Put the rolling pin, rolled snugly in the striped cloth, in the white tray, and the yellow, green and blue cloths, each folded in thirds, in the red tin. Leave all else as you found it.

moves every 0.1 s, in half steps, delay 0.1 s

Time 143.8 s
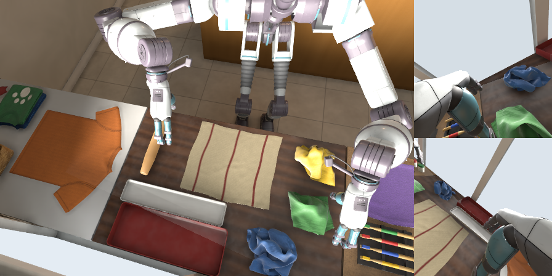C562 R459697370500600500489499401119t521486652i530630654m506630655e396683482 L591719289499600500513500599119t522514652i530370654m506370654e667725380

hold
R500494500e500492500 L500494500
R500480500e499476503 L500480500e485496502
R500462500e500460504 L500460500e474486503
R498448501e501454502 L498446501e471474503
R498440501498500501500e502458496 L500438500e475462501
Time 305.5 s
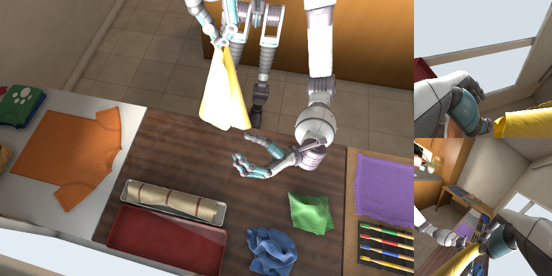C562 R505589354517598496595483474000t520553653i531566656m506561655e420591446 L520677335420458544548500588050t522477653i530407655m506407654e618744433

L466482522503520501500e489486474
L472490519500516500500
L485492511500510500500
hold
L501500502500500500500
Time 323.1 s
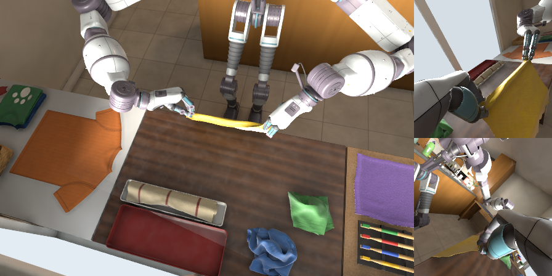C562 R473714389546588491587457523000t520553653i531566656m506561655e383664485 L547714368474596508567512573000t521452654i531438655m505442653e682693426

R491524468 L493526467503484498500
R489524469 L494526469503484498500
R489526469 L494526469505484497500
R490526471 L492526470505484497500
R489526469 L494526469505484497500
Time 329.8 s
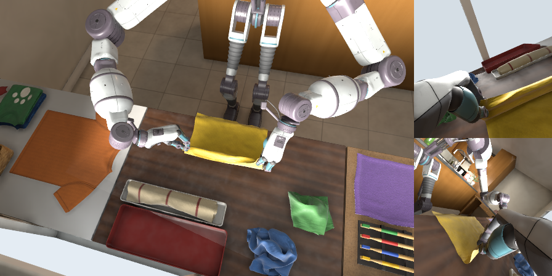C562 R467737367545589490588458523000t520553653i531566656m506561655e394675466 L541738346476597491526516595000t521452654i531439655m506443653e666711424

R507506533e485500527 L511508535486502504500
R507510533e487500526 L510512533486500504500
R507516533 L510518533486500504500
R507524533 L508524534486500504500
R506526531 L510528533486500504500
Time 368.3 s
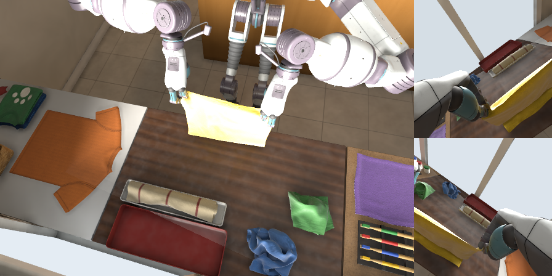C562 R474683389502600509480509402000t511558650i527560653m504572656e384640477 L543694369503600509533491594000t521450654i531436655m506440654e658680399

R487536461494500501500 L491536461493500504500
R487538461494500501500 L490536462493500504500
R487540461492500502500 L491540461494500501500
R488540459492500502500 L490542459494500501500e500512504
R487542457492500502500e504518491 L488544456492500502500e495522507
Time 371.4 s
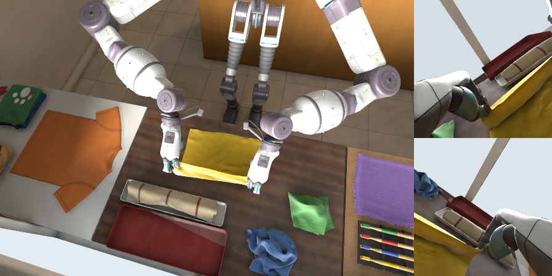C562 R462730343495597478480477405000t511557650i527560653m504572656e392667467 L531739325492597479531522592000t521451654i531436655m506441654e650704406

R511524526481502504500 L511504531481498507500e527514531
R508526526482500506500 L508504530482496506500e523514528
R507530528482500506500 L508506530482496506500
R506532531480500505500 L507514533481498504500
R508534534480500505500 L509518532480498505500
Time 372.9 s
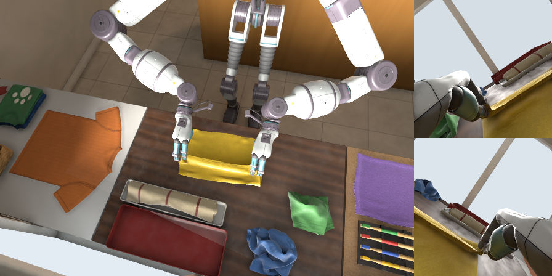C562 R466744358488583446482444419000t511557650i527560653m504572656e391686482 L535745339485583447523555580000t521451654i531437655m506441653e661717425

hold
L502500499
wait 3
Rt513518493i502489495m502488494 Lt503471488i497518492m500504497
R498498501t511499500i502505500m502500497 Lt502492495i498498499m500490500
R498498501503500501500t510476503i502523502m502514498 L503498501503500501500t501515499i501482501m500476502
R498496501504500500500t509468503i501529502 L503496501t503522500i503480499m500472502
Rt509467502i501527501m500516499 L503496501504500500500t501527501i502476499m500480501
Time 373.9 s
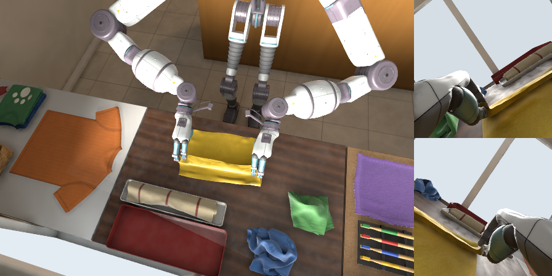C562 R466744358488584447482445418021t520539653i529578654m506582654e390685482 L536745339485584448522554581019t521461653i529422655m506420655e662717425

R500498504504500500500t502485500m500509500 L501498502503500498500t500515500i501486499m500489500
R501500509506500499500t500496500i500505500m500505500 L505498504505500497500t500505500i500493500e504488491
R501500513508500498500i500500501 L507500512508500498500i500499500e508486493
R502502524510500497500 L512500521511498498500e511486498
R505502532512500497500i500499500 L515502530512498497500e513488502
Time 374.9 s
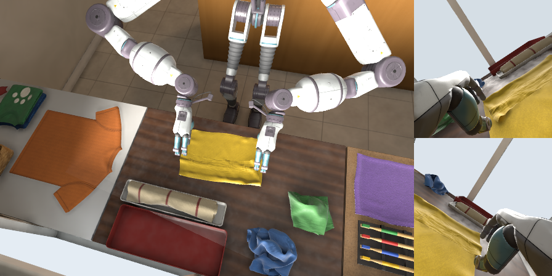C562 R468744369492592461480460411046t522525653i530590655m506591654e388681485 L541745349490592462523540589045t521475654i530409654m506409655e666712425

R504484514517498497500 L507484517516496495500
R501478502516498495500 L502478503514496496500
R498480489516496495500 L498480492516496495500
R495476468514498496500 L492476474516496495500
R493476451517498497500 L488478463516496495500e467486459
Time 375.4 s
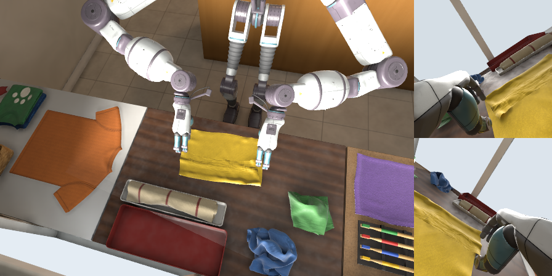C562 R468740370495596473482473406046t522525653i530591655m506591654e386675483 L542741352494596474521527594045t521475654i530409654m506409655e664709421

R492480442517498497500 L484482456514496496500e464486458
R494486441514498496500 L485486453514496496500
R493494444512500497500e516482456 L484496456515498498500
R493502444512500497500e520486454 L484502456513498499500
R490506443512500497500e521488456 L484510456512498497500
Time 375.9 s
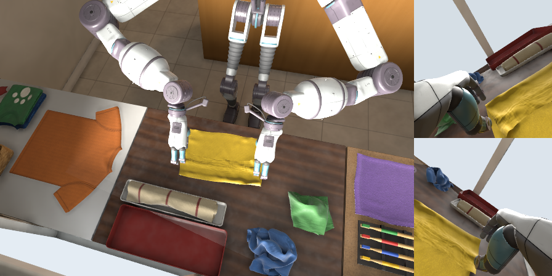C562 R466737357497599486482486403046t522525653i530591655m506591654e390670472 L538738341497599487520514597045t521475654i530409654m506409655e656707412

R492514447512500497500e522496457 L487512457512498497500
R492512454510500497500e520496463 L488512463511498498500
R493512465506500499500 L491510473506498499500
R498502480 L494504485
R499500494500500500500 L498502497500500500500
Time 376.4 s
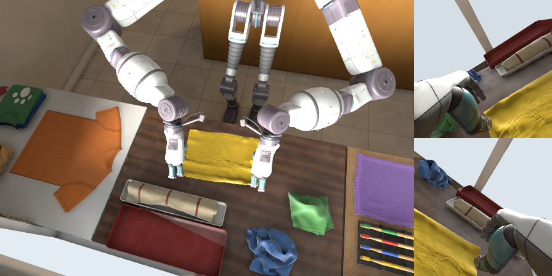C562 R465740345499600495482495402046t522525653i530591655m506591654e395668463 L535741333499600495518505598045t521475654i530409654m506409655e647706406

hold
hold
hold
R500514496506500499500t500503500i500497500m500497500 L498516497506500499500t500498500i500503500m500503500
R499530491511500498500t500504500i500496500m500496500 L493530492512500497500t500494499i500502500m500502499
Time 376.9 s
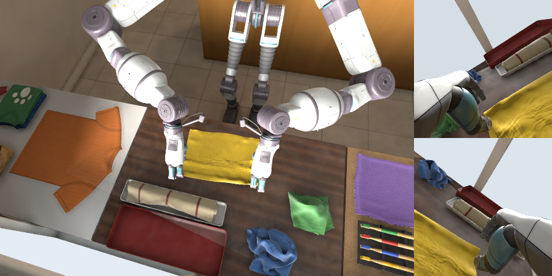C562 R465740345500600496482496402045t522525653i530590655m506591654e395668462 L535741332499600496518504598044t521474654i530410654m506410655e646707406

R497540488515500498500t500504500i500496500m500496500 L491540489514500496500t500498500i500500501m500502500
R497542488514500496500t500503500m500499500 L491540489512500497500t500498500i500501500m500501500
R497532490t500512498i500493498m500497499 L494532494509500499500t500501500
R500524496504500500500t500501500i500499500m500499500 L496524498
R499516498t500504500i500497500m500498500e507502492 L499516498
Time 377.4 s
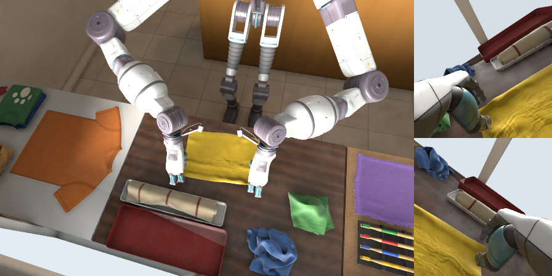C562 R464749343501600505482506402029t522535652i530583653m506586654e399671457 L533750331501600506518494598040t521472653i530412654m506412654e642709405

R500514500t500495501i500504501m500500501e502500496 L500514500
R499512498 L500512500
R499510498m500501500 L500510500
Ri500501500 L500508500
hold
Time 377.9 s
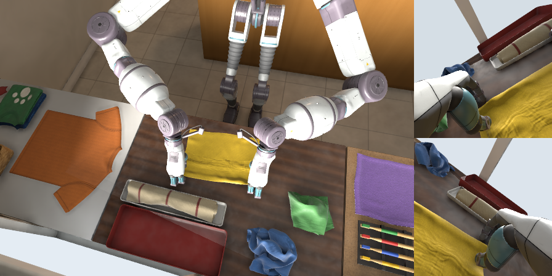C562 R464752343501600506482506402035t522530653i530586654m506586654e399671457 L533752331500600505518495598039t521472653i530413654m506412654e642710406

Li500499501
hold
Li500498501
Rt500503500i500498500m500497500 Lt500497500i500502500m500503500
R501502502t500505500i500496500m500496500 L501508502t500495500i500505500m500505500
R502504503m500496500 L500508504503500498500m500505500
R501504506t500504500i500496500m500496500 L501508506t500496500i500505500m500505500
R501504506502500499500t500503500i500496500m500496500 L502508508t500496500i500506500m500505500
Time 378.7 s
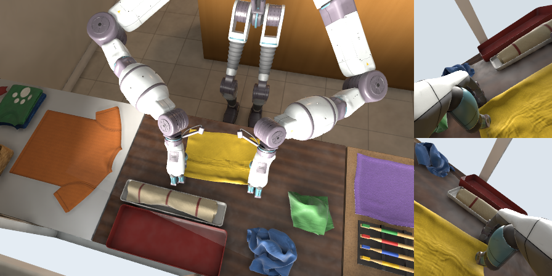C562 R464752343501600505482505402029t522534653i530583654m506583654e399672457 L533752331500600505518495598032t521468653i530415655m506416654e642710406

R501504506t500503500i500496500m500496500 L502508508503500498500i500506500m500505500
R501504506504500500500t499503500i500496500m500496500 L502508508t500497500i500507500m500505500
R501504506t499504500i500496500m500496500 L501508506506502499500t500496500i500507499m500505500e500494496
R501504506504500500500t500504500i500495500m500495500 L501508506i500507499m500505500e500492496
R501502506504500500500t500504500i500495500m500495500 L501506506506500499500t500496500i500507500m500505500
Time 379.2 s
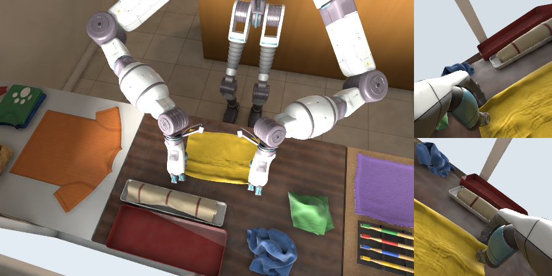C562 R465752345501600507482507402017t521540653i530578655m506576654e399671458 L534752332501600507518493598018t522462653i530423655m506425655e642709405

R501502506504500500500t500504500i500495500m500495500 Lt500496500i500505500m500505500
R500502504504500500500t500504500i500495500m500495500 L501506506505500497500t500496500i500505500m500505500
R502502503t500504500i500495500m500495500 Lt499496500i500506500m500505500
R501502502t500504500i500495500m500495500 L500504504503500498500t499496500i500506500m500506500
R501502502502500499500t500504500i500494500m500495500 Lt500496500i500507500m500506500
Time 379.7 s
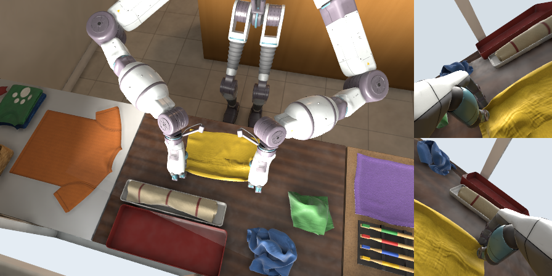C562 R465752346502600509482509402005t522545653i530572655m506569654e399671457 L534752333501600509518491598006t522457653i530430655m506432655e642709405

Rt500504500i500494500m500495500 Lt500495500i500507499m500506500
Rt500504500i500494500m500495500 Lt500495500i500506499
Rt500505500i500493499m500496500 Lt500494500
Rt500507500 Lt501492498i500508498m500504498
Rt500510497i499492497m500497498 Lt502480493i499515494m501508496
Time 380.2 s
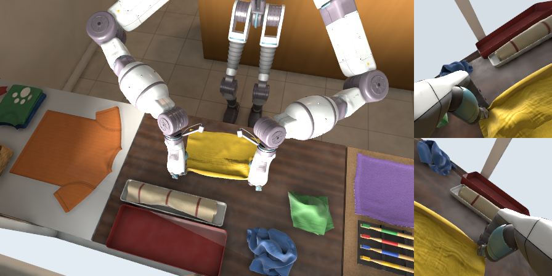C562 R465752346502599510482510402000t521547655i530565656m506562655e399671457 L534752333502599510518490598000t521454655i530435656m505437656e642709405

Rt502521492i499484494m501493496 Lt503469488i498522491m501511494
Rt504532486i498477490m501489494 Lt504466486i498523490m501511494
Rt504534485i498476489
Rt504533486i497477490 Lt504467486
hold
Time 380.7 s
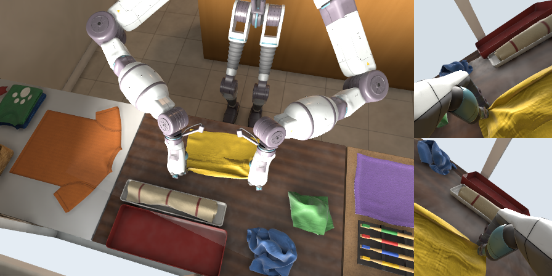C562 R465752346502599510482510402000t521549654i531563655m506560654e399671457 L534752334502599510518489598000t520454654i530437655m504440654e642709405

hold
R502502499
Rm501491495
hold
hold
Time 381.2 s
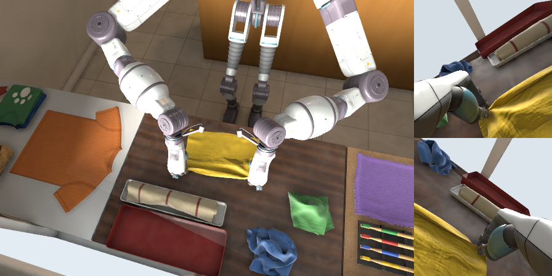C562 R465752346502599510482510402000t521549654i531563655m506560654e399671457 L534752334502599510518489598000t520454654i530437655m504440654e642709405

R500494500 L501496502
R501484502 L501486502
R500476504498500501500 L502476503498500501500
R501472506497500502500 L502470503497500502500
R501464509496500500500e489482509 L502464508496500500500
R504456511494500501500e486478512 L502456508493502500500
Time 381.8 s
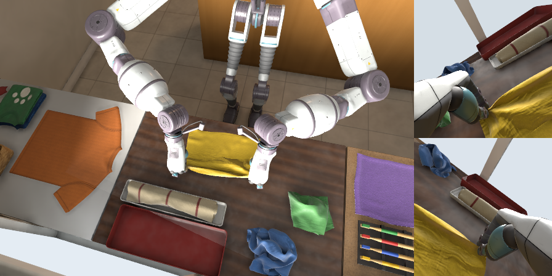C562 R465747347501600508482509402000t521549654i531563655m506560654e397669459 L534747334501600509518491598000t520454654i530437655m504440654e643707405

R505448516492502502500e484478516 L502448511491502501500
R504446519491502501500e483482519 L503446512492502502500
R503454517492502502500e485484518 L501454513492502502500
R504464514494502501500 L501462509494502501500
R501478506 L500478504
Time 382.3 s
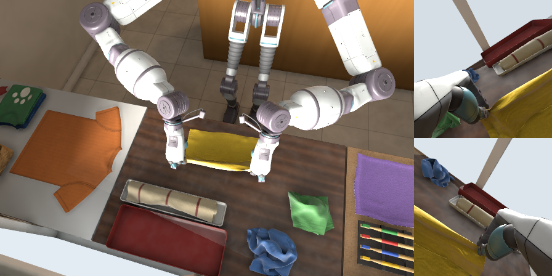C562 R466736350501600502481502402000t521549654i531562655m506560654e394665462 L535736337500600502520498598000t520454654i530437655m504440654e646705404

hold
R499500498500500500500 L499500498500500500500
hold
L500500500
hold
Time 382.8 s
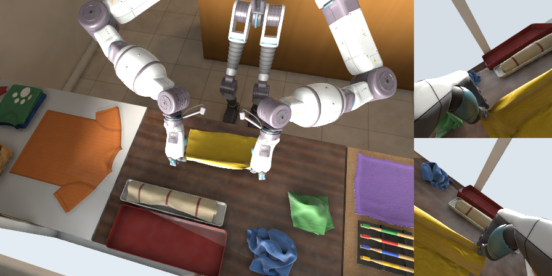C562 R466733351500600500480500402000t521549654i531562655m506560654e393664463 L534733337500600501520499598000t520454654i530437655m504440654e646704404

hold
hold
hold
hold
hold
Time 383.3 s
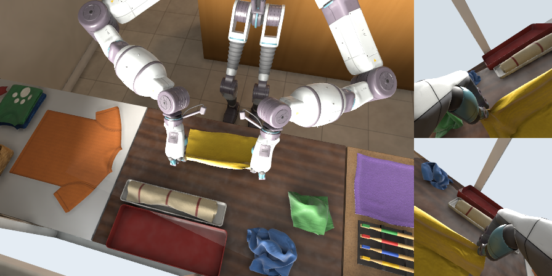C562 R466733351500600500480500402000t521549654i531562655m506560654e393664463 L535733337500600501520499598000t520454654i530437655m504440654e646704404

hold
hold
R502482511 L501482509498500501500
R504464523498502501500 L500464516
R503444533496502500500 L501444525496502500500
R504440539496502500500e482474524 L501440530496504500500e510478490
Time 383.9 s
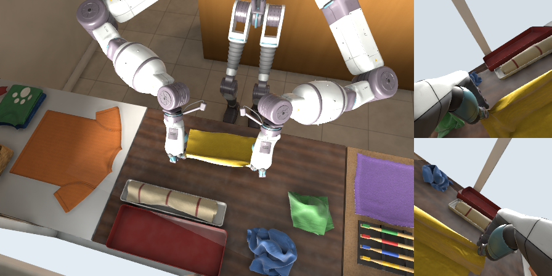C562 R467727355500600499479499402000t521549654i531562655m506560654e392662466 L535727340499600499520501598000t520454654i530437655m504440654e647702404

R500434537496502500500e482468524 L500434528496504500500e509474488
R502432531497500502500e484468521 L498432524496504500500e503474485
R496434521497500502500e486472520 L496432516496504500500
R494434513496502500500e488472516 L492434509496504500500
R486432508496502500500 L486430504496504500500
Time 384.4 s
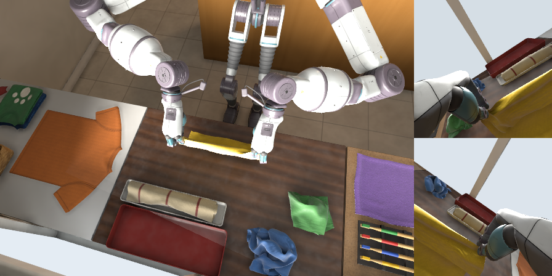C562 R466712361499600495479495402000t521548654i531562655m506560654e388656470 L534712345499600495524505597000t520454654i530437655m504440654e648697401

R482430506494502501500 L480430502496504500500
R480432505494502501500 L478430501494506501500
R477432504494502501500 L475434501492506502500
R477438504494502501500e490472519 L476438498493506504500
R476446502492502502500e488474523 L474446494495506503500
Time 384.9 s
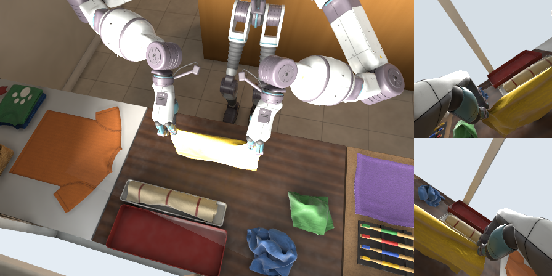C562 R461693363498599489477488403000t521548654i531562655m506560654e385649476 L528693345497599489528512595000t520454654i530438655m504440654e642691395

R472456495492502502500 L470454487494506501500
R467464487492502502500 L466464481492504502500
R461466472492502502500 L460468467492504502500e467482480
R454470460492502502500 L454470457492504502500e462482478
R450472450492502502500 L453472446490504503500e457482478
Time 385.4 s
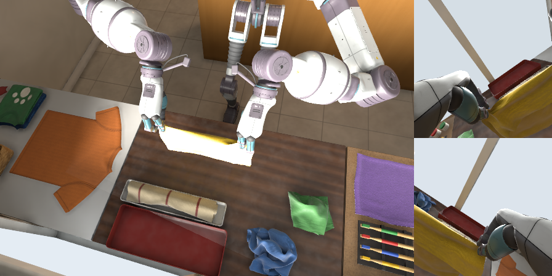C562 R452683358496598482476481405000t521548654i531562655m506559654e383645479 L519683338494598483532518593000t520454654i530438655m504440654e634686389

R450474446492502502500 L452476445490502503500e457488481
R454476444492502502500 L454478444493502504500
R457478446492502502500 L457480449493502504500
R466486457494502501500 L465484455493502504500
R475488468494502501500 L474488467494502501500
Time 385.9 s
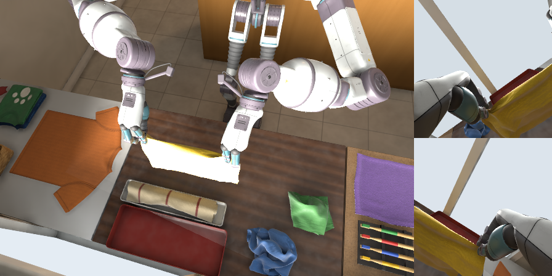C562 R441678344494597477475476406000t521548654i531562655m506559654e384645477 L508678325492597478533524591000t520454654i530438655m504440654e623684385

R486494483 L487492482
hold
hold
R501498502 L500500500498500501500
hold
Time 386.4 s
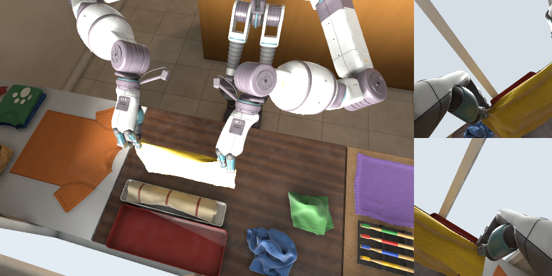C562 R439677342493597475474474407000t521548654i531562655m506559654e385645476 L506677323491597476534525591000t520454654i530438655m504440654e621683384

hold
hold
hold
hold
hold
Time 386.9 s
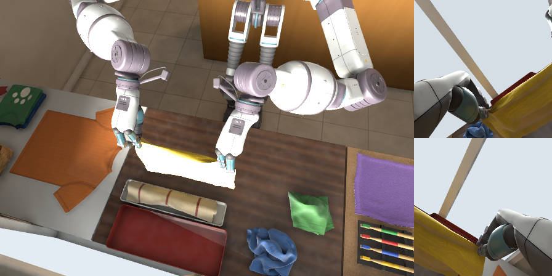C562 R439677342493597475474474407000t521548654i531562655m506559654e385645476 L506677323491597476534525591000t520454654i530438655m504440654e621683384

hold
hold
hold
hold
hold
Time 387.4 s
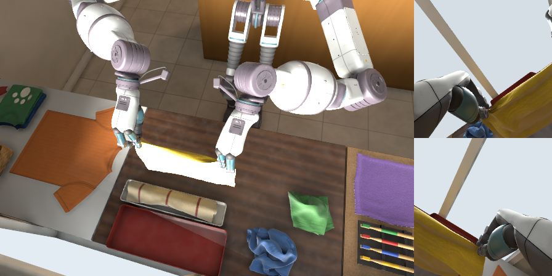C562 R439677342493597475474474407000t521548654i531562655m506559654e385645476 L506677323491597476534525591000t520454654i530438655m504440654e621683384

hold
hold
hold
hold
hold
hold
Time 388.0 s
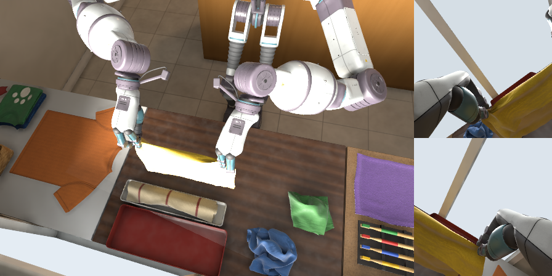C562 R439677342493597475474474407000t521548654i531562655m506559654e385645476 L506677323491597476534525591000t520454654i530438655m504440654e621683384

hold
hold
hold
R499500498 L501500497
R493500488496500500500e500496500 L495500487495500503500
R486500476489500502500 L488502475490500503500
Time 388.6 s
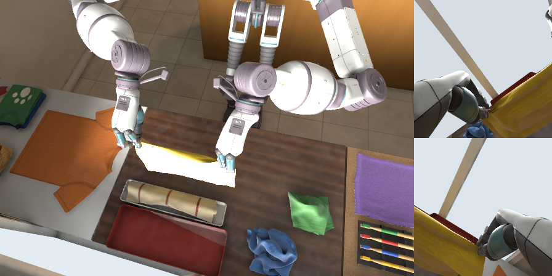C562 R439677342493597475474474407000t521548654i531562655m506559654e385645476 L506677322491597476534526591000t520454654i530438655m504440654e621683384

R479500464484500505500 L482504464486500504500
R477500456482500506500 L478504457482500506500
R474498450480500505500 L475504452481498507500e491508501
R473498449478500506500 L474504448479498508500
R473500449478500506500 L474502448477498509500
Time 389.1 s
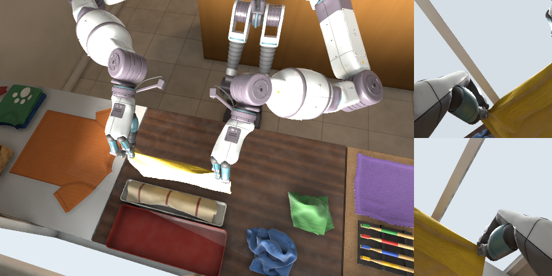C562 R434676332490593464475462411000t521548654i531562655m506559654e385647475 L501677313488593465532537587000t520454654i530438655m504440654e619685385

R475500449478500506500e506518490 L476504451477500509500
R477500453478500506500e506516490 L480506454479500508500
R479502456480500505500 L484506456481500507500
R482508462481500507500 L484510461481500507500
R481510460481500507500 L482512462481500507500
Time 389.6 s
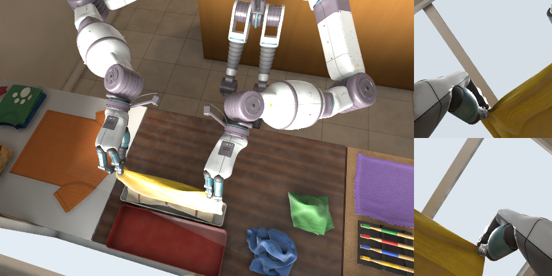C562 R428676320486584448478447419000t521548654i531561655m506559654e387652472 L495678300482585450528553580000t520454654i530438655m504440654e615688385

R484518461480500505500 L483520463481500507500e492524509
R483522459480502505500 L485524462479500508500e493524511
R485526462480502505500 L488528463481500507500
R486526464480500505500 L489528465482500508500
R486526469482500506500 L489526469483500507500
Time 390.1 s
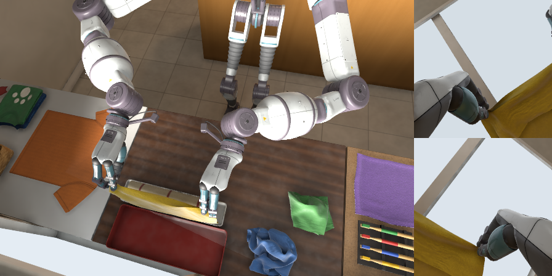C562 R423680308482573434480432430000t521548654i530561654m506559653e390663468 L491683289478573436525568569000t520454654i530438655m504440654e612696388

R487524473484500505500 L489524474485500506500
R491518477486500504500 L491518477486500504500
R493514483490500503500 L496516481490500503500
R497506490 L497510490494500501500
Re501500497
